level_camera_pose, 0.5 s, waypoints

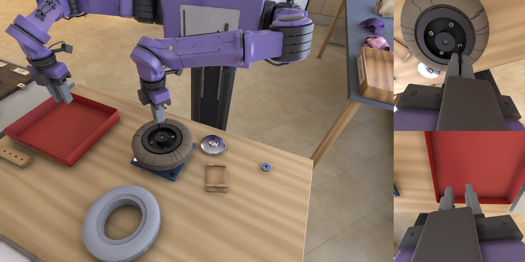R -429 466 573, 0 100 0, -98 0 21, 25. L -112 486 510, 0 100 0, -56 0 83, 8. Base. Camera 637, 1 73 68, 100 -2 0
R393616393500600500402500521025 L472622377500600500444500583008 B500500500

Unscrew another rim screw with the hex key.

R393616393500600501402500521025 L472622376500600500571500571000
